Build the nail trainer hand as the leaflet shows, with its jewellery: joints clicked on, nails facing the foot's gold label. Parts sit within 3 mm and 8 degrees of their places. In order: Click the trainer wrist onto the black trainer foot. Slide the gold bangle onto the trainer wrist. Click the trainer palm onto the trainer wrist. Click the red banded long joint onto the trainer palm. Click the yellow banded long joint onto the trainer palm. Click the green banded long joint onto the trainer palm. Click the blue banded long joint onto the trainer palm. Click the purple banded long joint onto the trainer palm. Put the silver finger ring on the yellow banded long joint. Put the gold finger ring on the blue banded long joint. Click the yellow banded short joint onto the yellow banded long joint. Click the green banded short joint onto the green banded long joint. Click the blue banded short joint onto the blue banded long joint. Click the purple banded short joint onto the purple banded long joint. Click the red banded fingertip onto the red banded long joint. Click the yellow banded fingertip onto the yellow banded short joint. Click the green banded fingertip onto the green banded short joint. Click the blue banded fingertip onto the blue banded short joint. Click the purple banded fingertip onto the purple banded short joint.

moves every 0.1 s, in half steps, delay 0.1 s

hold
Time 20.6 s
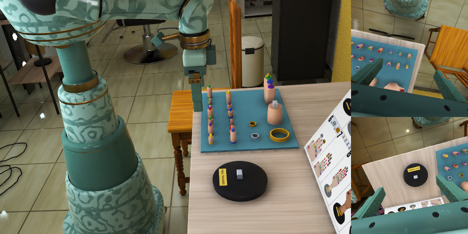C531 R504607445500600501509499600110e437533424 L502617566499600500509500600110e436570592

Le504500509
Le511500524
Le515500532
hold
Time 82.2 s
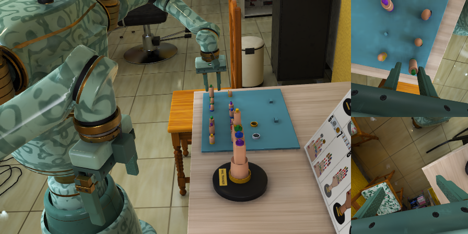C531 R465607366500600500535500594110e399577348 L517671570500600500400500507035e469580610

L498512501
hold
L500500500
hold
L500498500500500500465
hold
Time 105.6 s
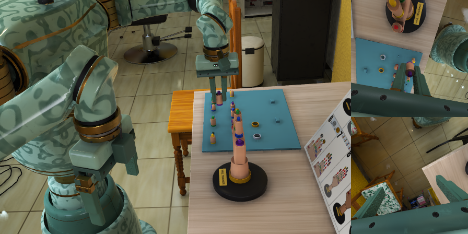C531 R465607366500600500535500594110e399577348 L518631480499600500400499508017e512575552

L515440420500498500500
L516448417
L516456413498498501500
L518476408
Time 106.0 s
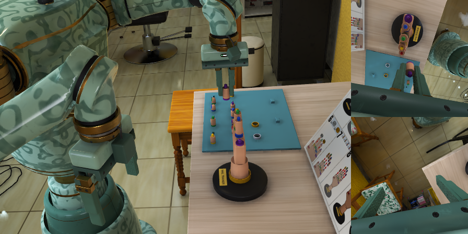C531 R465607366500600500535500594110e399577348 L521617462498600501400498506017e512567533

L518498412
L514522432
L510536454
L507526478
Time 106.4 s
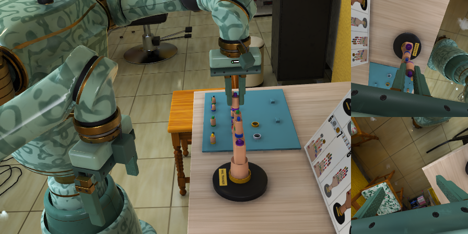C531 R465608366500600500535500594110e399577348 L525616444497600500400497505017e508565513

L502510495
hold
hold
L503514496
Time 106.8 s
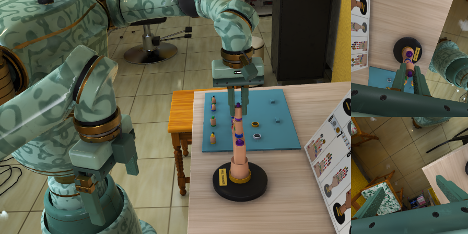C531 R465607366500600500535500594110e399577348 L526619441498600500400498506017e507567510

L503532492
L501542493
L501544497
L501542502
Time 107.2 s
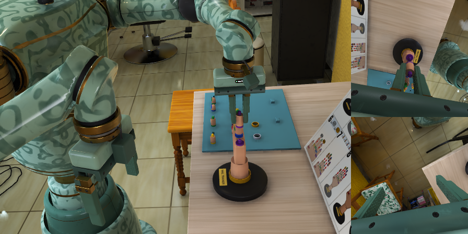C531 R465608366500600500535500594110e399577348 L526625439498600500400498506017e507571509

L499536503
L498526501
L500520500
L500518500
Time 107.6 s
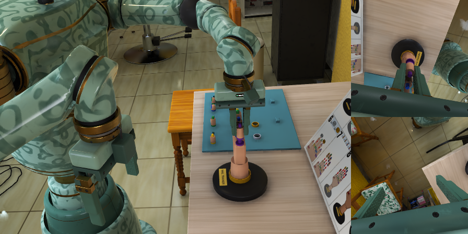C531 R465607366500600500535500594110e399577348 L526634440498600500400498506017e507575509

L500522500
L502520499
hold
hold
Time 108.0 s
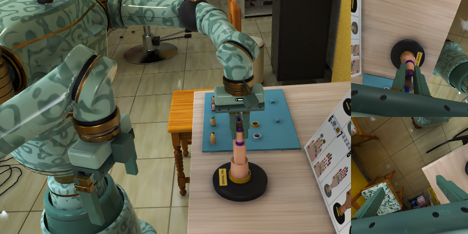C531 R465607366500600500535500594110e399577348 L526636440498600500400498505017e507577509

L502504499
L502500499
hold
L502500499500500500513
hold
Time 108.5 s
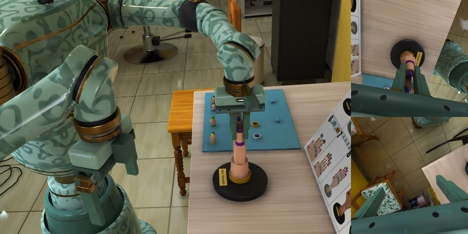C531 R465607366500600500535500594110e399577348 L526636440498600500400498506017e507577508

hold
L498498501
L498492501
L498470501e500490504
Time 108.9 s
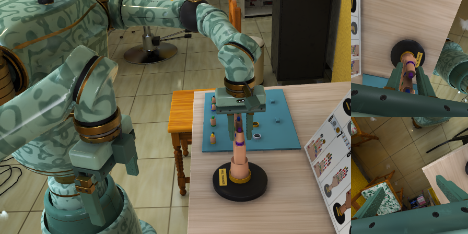C531 R465607366500600500535500594110e399577348 L526636439498600500400498506030e507577508

L499446503
L503422510
L506412520
L513432543
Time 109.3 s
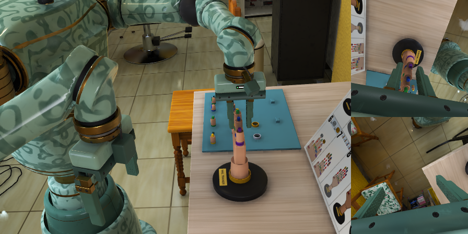C531 R465607366500600500535500594110e399577348 L527625440498600500400498506030e507571509

L521462566
L527494583500500500500
L532518592499502498512
L533538593
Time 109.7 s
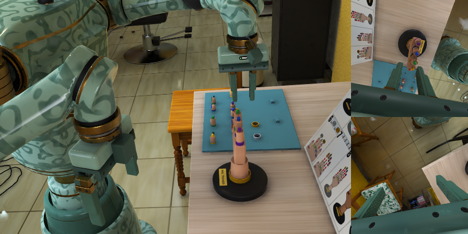C531 R465607366500600500535500594110e399577348 L531616453498600499400498506030e510565522

L532550589502502499500
L530558584e505538571
L529560582502502499500
L527564578
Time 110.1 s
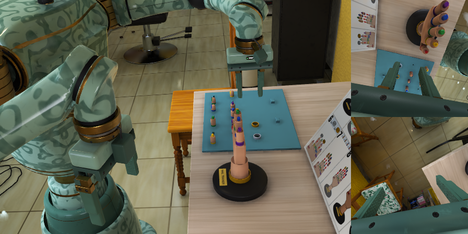C531 R465607366500600500535500594110e399577348 L538627473499600500400499507042e513571540

L526568577
L525574570500502500500
L523578562
L517574545
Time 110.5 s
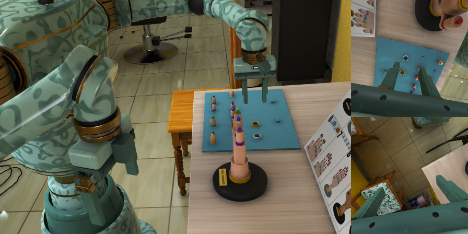C531 R465607366500600500535500594110e399577348 L544642490499600500400499508042e512580554

L510572528
L505580513
L500588504
L500582500
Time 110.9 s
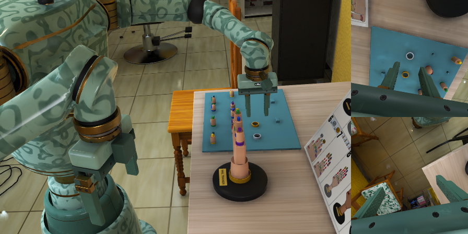C531 R465607366500600500535500594110e399577348 L546659497499600500400499509042e510588557

L499564498
L497534499
L498510501
L500500500
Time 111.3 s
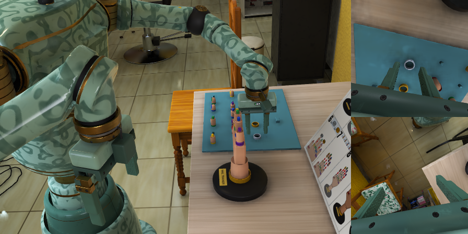C531 R465607366500600500535500594110e399577348 L546673497499600500400499509042e509596554

hold
L499500498
L499510498
L498522501
